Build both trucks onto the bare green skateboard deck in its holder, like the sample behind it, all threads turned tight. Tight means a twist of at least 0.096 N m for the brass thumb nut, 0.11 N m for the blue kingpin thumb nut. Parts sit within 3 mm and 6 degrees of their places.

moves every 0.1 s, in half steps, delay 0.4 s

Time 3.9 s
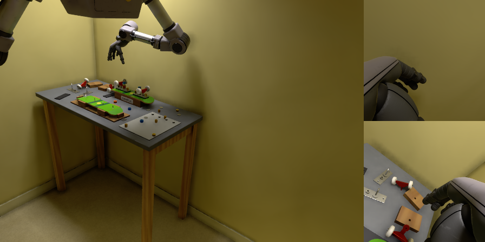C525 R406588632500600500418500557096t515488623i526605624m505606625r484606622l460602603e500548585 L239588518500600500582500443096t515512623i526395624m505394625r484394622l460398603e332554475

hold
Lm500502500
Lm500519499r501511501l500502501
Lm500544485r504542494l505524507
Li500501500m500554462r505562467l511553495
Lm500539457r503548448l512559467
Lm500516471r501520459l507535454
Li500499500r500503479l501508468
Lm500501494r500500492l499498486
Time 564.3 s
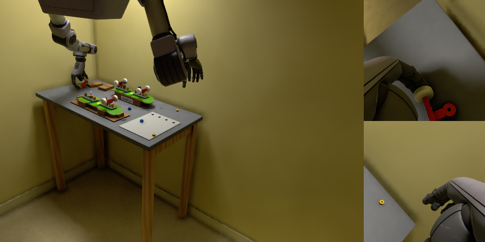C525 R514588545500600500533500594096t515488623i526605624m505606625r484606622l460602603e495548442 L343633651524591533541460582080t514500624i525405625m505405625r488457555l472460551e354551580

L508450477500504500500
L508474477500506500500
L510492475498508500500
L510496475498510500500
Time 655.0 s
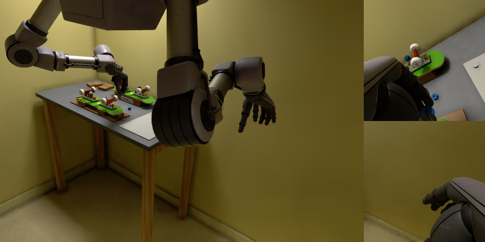C525 R557588438500600500570500572096t515488623i526605624m505606625r484606622l460602603e492548354 L426609555499600500460500409010t515467624i521442625m505442625r488457556l472460551e355550479

B491543485
B493534488
B495525491
B496515494
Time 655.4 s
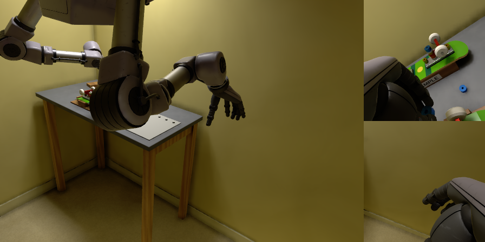C525 R537588445500600500574500568096t515488623i526605624m505606625r484606622l460602603e471548362 L413608569499600500455500411010t515467624i521442625m505442625r488457556l472460551e341550493

B498506498
hold
hold
hold
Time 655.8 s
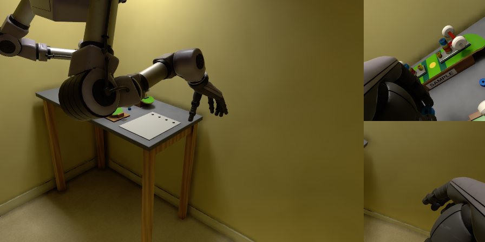C525 R524588450500600500576500565096t515488623i526605624m505606625r484606622l460602603e454548370 L405608578500600500451500413010t515467624i521442625m505442625r488457556l472460551e329550506

hold
L504486485500498500500
L507476468500494500500
L513476442500490500500
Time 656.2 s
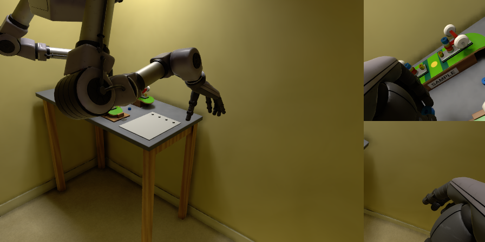C525 R523588450500600500576500565096t515488623i526605624m505606625r484606622l460602603e454548370 L404609578500600500451500413010t515467624i521442625m505442625r488457556l472460551e329550506

L517490427500488500500
L520520430500490500500
L515548448500492500500
L507558471
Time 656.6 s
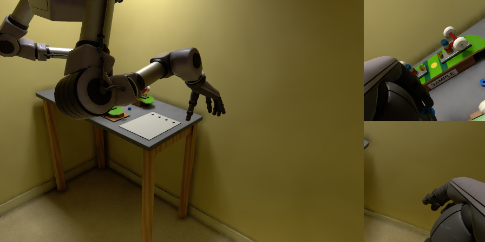C525 R523588450500600500576500565096t515488623i526605624m505606625r484606622l460602603e454548370 L405605574500600500453500412010t515467624i521442625m505442625r488457556l472460551e333551497

L501552484
L499530496
L500512500
hold
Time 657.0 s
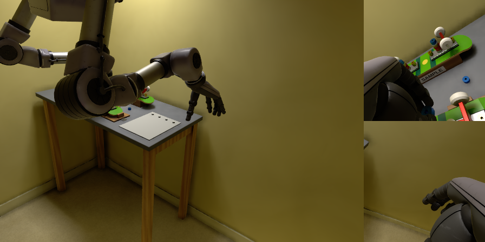C525 R523588450500600500576500565096t515488623i526605624m505606625r484606622l460602603e454548371 L408609563500600500459500409010t515467624i521442625m505442625r488457555l472460551e345553479

hold
L500500500500498500500
L500502500
L502506499
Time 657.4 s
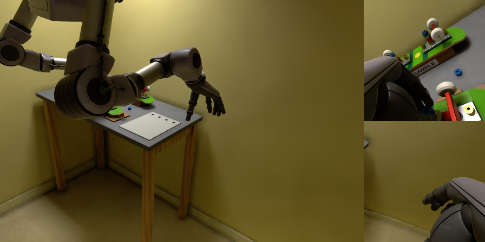C525 R523588450500600500576500565096t515488623i526605624m505606625r484606622l460602603e454548370 L408616561500600500460500409010t515467624i521442625m505442625r488457555l472460551e347553477

L501508502
L501508502
L500508500
L500506500
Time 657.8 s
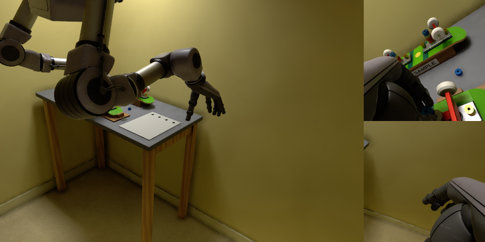C525 R523588450500600500576500565096t515488623i526605624m505606625r484606622l460602603e454548370 L408616561500600500460500408010t515467624i521442625m505442625r488457555l472460551e348553477

L500506500
L500506500
hold
hold
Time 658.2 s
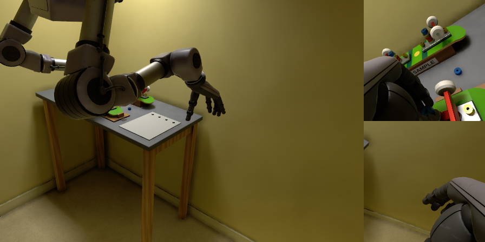C525 R523588450500600500576500565096t515488623i526605624m505606625r484606622l460602603e454548370 L409618561500600500460500408010t515467624i521442625m505442625r488457555l472460551e348553477

hold
L498502501499548498500
L497502500499596498500t500487496m500507497
L496500501500622500500i500507498m500506497
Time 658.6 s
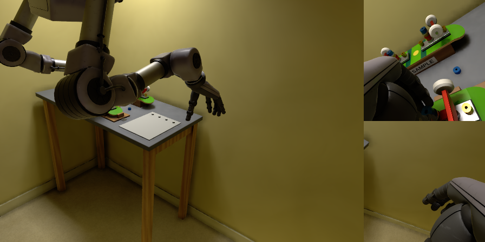C525 R523588450500600500576500565096t515488623i526605624m505606625r484606622l460602603e454548370 L409619561500600500460500408010t515467624i521442625m505442625r488457555l472460551e348554477

L497500500500626500500t500488496
L497502500500628500500m500505498
L497502500498626501500
L498502501498626501500
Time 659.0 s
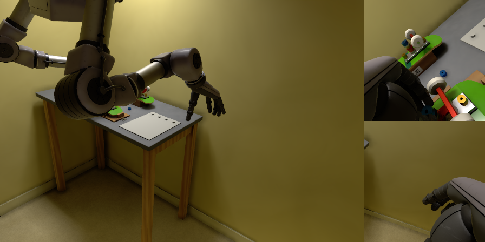C525 R523588450500600500576500565096t515488623i526605624m505606625r484606622l460602603e454548370 L409619561500600500427500432010t516467624i521442625m505442625r488457555l472460551e338552485

L497502502497626500500
L497502502497624500500t499489497
L498502504497624500500
L500502503498626501500
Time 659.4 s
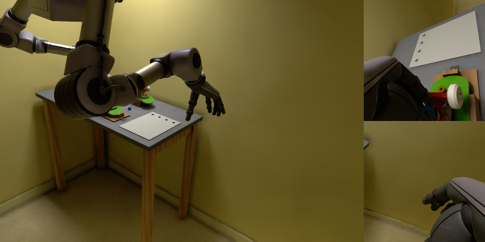C525 R523588450500600500576500565096t515488623i526605624m505606625r484606622l460602603e454548370 L408619561499600501403499524010t516467624i521442625m505442625r488457555l472460551e323543526

L500502503498616501500
L501500502498576501500
L501500502500534503500
L498502501500508503500
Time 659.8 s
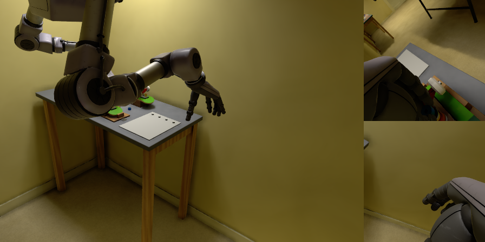C525 R523588450500600500576500565096t515488623i526605624m505606625r484606622l460602603e454548371 L408619561501600501447500585010t515467624i521441626m505442625r488457555l472460551e333549535

hold
hold
Lt501491497i500505498m500504498
L500502500501490502500t500497499i500502499m500502499
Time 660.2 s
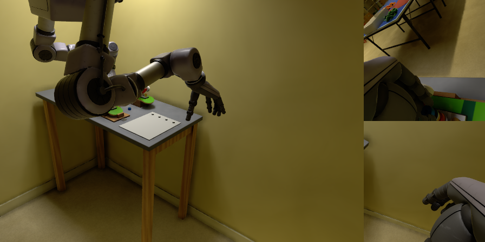C525 R523588450500600500576500565096t515488623i526605624m505606625r484606622l460602603e454548371 L408619561501600500488500599010t515467624i521442626m505442625r488457555l472460551e350560533

L500502500501450502500t500501500i500499500m500499500
L498502501500408500500
L497500500500380500500i500499500m500499500
L500500500499374498500t500501500
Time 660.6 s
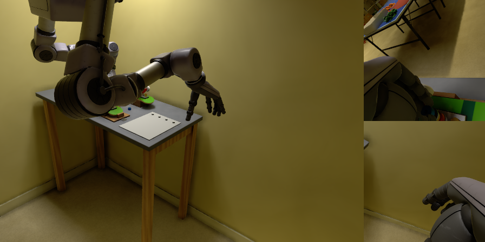C525 R523588450500600500576500565096t515488623i526605624m505606625r484606622l460602603e454548370 L408619561500600500488500599011t515467624i521441625m505441625r488457555l472460551e351560533

L502498499500372497500t500503500i500498500m500499499
L500498500500374497500i500496500m500499499
L502498499502374496500t500501500m500498499
L504498499503374498500
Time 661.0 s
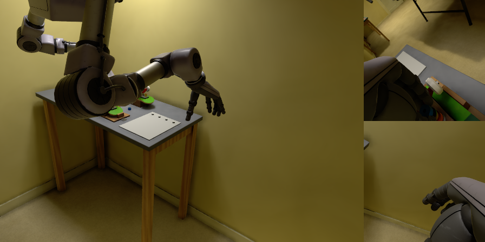C525 R523588450500600500576500565096t515488623i526605624m505606625r484606622l460602603e454548370 L408619561499600500424499565015t515468624i522440626m505438626r488457555l472460551e330547534

L503498498502376499500m500500501
L503498498502376499500m500500501r500501503l500501502
L502498499502372499500r500501505l500501504
L504498499503380500500r500501505l500501504
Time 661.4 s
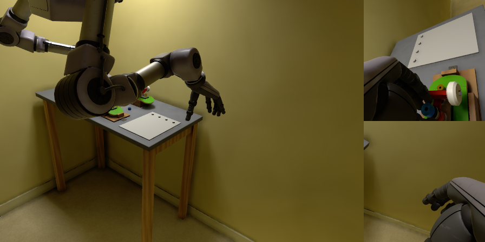C525 R523588450500600500576500565096t515488623i526605624m505606625r484606622l460602603e454548370 L408619561500600499400499494020t515471624i522436626m505436625r488457555l472460551e322543521

L503498500503422500500r500501506l500501505
L503498500r500501505l500501504
L498500501503494500500r500501504l500501503
hold
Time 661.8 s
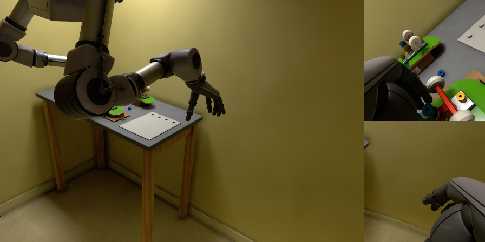C525 R523588450500600500576500565096t515488623i526605624m505606625r484606622l460602603e454548371 L408619561501600499448499414020t515470624i522436626m505436626r488459560l473461555e343553482

Ll500500501
Lt500499501i500503500m500503500l500500501
Lt500496501i499506500m500506500
L500500500498502501500t500495500i499506500m500506500
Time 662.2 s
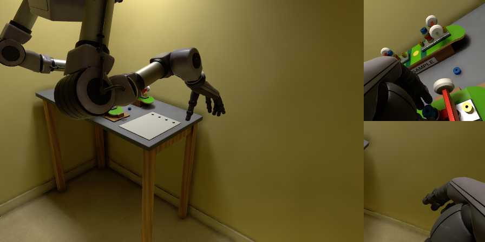C525 R523588450500600500576500565096t515488623i526605624m505606625r484606622l460602603e454548371 L409619561501600500460500408020t515470624i522436626m505436626r489460565l473462559e347553478

Lt500493500m500506500
L500502500500510500500t501496499i500503499m500502499
L499502498500548500500t501491497i500505498m500503498r500500499l500500499
L497502500500592500500t502486495i499508497m500505496r500500497l500500497
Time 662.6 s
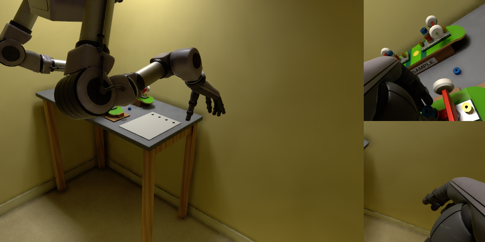C525 R523588450500600500576500565096t515488623i526605624m505606625r484606622l460602603e454548370 L409619561501600500460501408014t515469625i522439626m505440626r489460566l473462560e348553478

L496500501500618500500t501488496i499507498m500506497
L497500500500624500500t500487496i499508497r500500497l500500498
L497500500500624500500r500500497l500500498
L497500500498624501500i499509497l500500498
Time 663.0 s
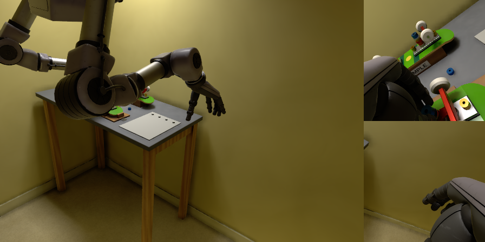C525 R523588450500600500576500565096t515488623i526605624m505606625r484606622l460602603e454548370 L409619561500600500433500426010t515466625i522440626m505442625r489460564l473462558e338552486

L498500501497624500500r500500497l500500498
L498500501497626500500
L497500502497624500500r500499497l500499498
L498500501498624501500
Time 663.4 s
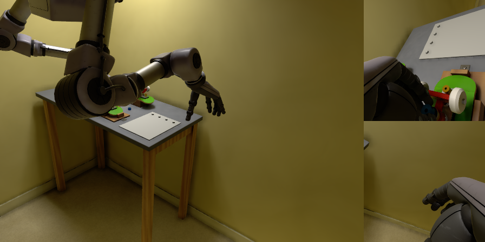C525 R523588450500600500576500565096t515488623i526605624m505606625r484606622l460602603e454548370 L408619561499600501400500492010t515466624i522440625m505442625r489460561l473462556e324546510

L500500503498624501500
L501500502498616501500m500506497r500499499l500499498
L501500502497576502500
L500500500498534504500
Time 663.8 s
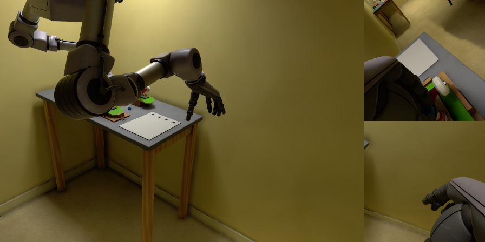C525 R523588450500600500576500565096t515488623i526605624m505606625r484606622l460602603e454548371 L408619561500600501429499571010t515466624i522440626m505442625r488459558l473462553e328546534

Lm500506498r500499499l500499499
L498500501
hold
hold
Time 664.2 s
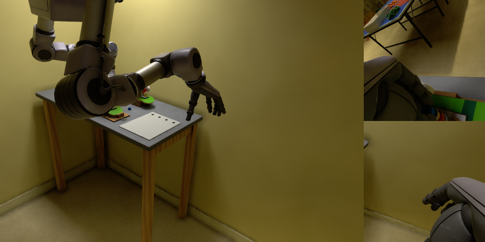C525 R523588450500600500576500565096t515488623i526605624m505606625r484606622l460602603e454548371 L408619561501600500488501599010t515466624i522440626m505442625r488458556l472461551e349559533

hold
Lt500490497i500506498m500505498
L500500500502490499500t500497499i500502499m500502499
L497500500502450499500t500501500i500499500m500499500
L496500498500408500500
L497500500500384500500i500499500m500499500
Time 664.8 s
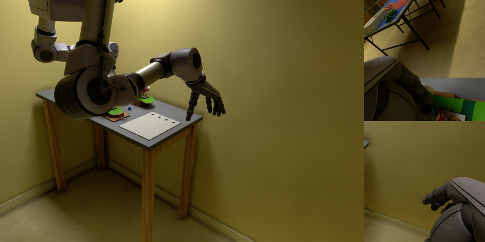C525 R523588450500600500576500565096t515488623i526605624m505606625r484606622l460602603e454548370 L408619561500600500489500599010t515466624i522440626m505441625r488457555l472460551e351560533

L499500498500374500500t500501500
L502500499500374497500t500503500i500497500m500499499
L502500499500374497500t500504500i500496500m500498499
L502498499500376497500m500497499
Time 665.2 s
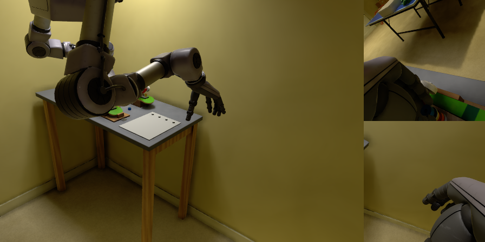C525 R523588450500600500576500565096t515488623i526605624m505606625r484606622l460602603e454548370 L408619561500600501459499591014t514468625i522439626m505439626r488457555l472460551e340554535

L503498498502376496500m500498500
L503498498503376498500r500501504l500501503
L503500498503374500500t501500500i500501500r500501505l501502505
L502500499503374500500r500501506l501502506
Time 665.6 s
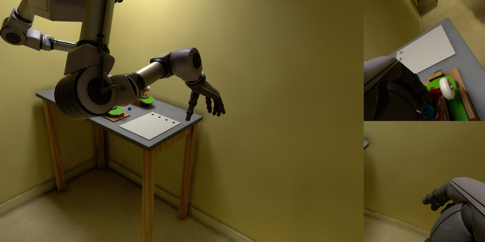C525 R523588450500600500576500565096t515488623i526605624m505606625r484606622l460602603e454548370 L408620561499600499401499515020t514471625i522435626m505436625r488457555l472460551e322543521

L503500500503382500500r500501505l500501505
L502498499503422500500m500501500r500501505
L503498500l500500502
L498500501501494502500
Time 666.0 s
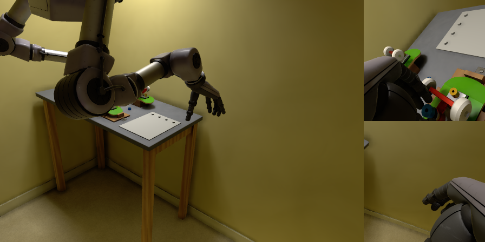C525 R523588450500600500576500565096t515488623i526605624m505606625r484606622l460602603e454548371 L408619561500600499424499435021t515471624i522435626m505435625r488458560l473462554e336551488

hold
Lt500498500i500503500m500502500
Lt500495500i499506500m500505500
Lt500495500i499506500m500505500
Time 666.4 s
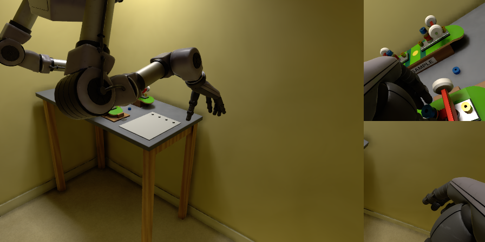C525 R523588450500600500576500565096t515488623i526605624m505606625r484606622l460602603e454548371 L408619561500600500460500408021t515471624i522436626m505436625r489460565l473462558e347553478

L500500500500502500500t500495500i500502500m500505500
L500502500500510500500t500500499m500503500
L499502498500550500500t500495498i500506498m500502499
L497502500500594500500t501490497i499508498m500503498r500500498l500500498
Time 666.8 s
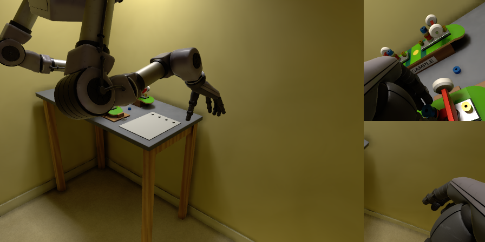C525 R523588450500600500576500565096t515488623i526605624m505606625r484606622l460602603e454548370 L408619561500600500460500408016t515469625i522438626m505438625r489459565l473462559e347553478

L496500501500618500500m500503498r500500497
L497498500500624500500t500490497m500504498r500500497l500500498
L497500500500622500500t500489497i499509497r500500497l500500498
L497500500498626501500t500488497m500505498r500500497l500500498
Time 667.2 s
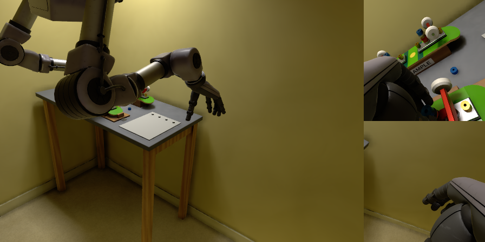C525 R523588450500600500576500565096t515488623i526605624m505606625r484606622l460602603e454548370 L409619561500600500449500414013t515468624i522440626m505441626r489459565l473462559e344553481

L497500500498626501500l500500498
L497500502497626500500r500499497l500500498
L497500502497624500500l500499498
L497500502498626501500
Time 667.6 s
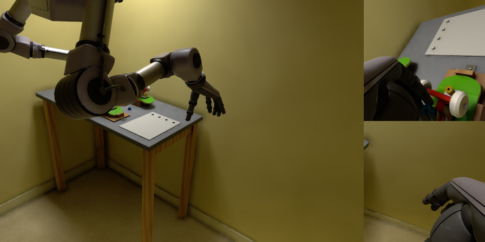C525 R523588450500600500576500565096t515488623i526605624m505606625r484606622l460602603e454548370 L408620561500600501400500491010t516466624i522440626m505441625r489459561l473462556e322544518

L498500501498626501500r500499498l500499498
L498500501497616502500
L500500500497578502500
Lr500499499l500499499
